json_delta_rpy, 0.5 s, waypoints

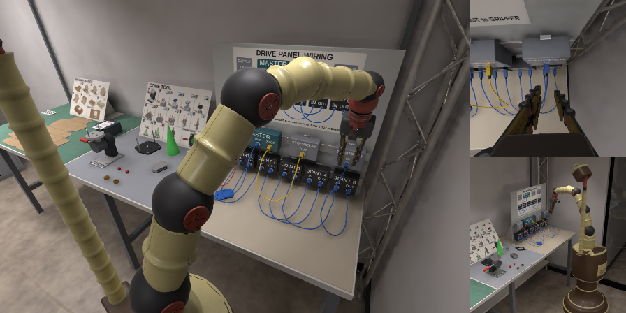R 731 -129 260, 20 5 -98, 25 -97 0, 30. Base. Camera -60 -323 736, 62 58 -54, 67 -74 -3

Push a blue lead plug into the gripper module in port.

{"arm": {"position": {"x": -81.9, "y": -21.9, "z": 29.7}, "rotation": {"roll": 0.6, "pitch": -0.4, "yaw": 0.0}, "grip": 0.45}, "base": {"forward": 0.3, "left": -0.2, "turn_left": 0.0}}
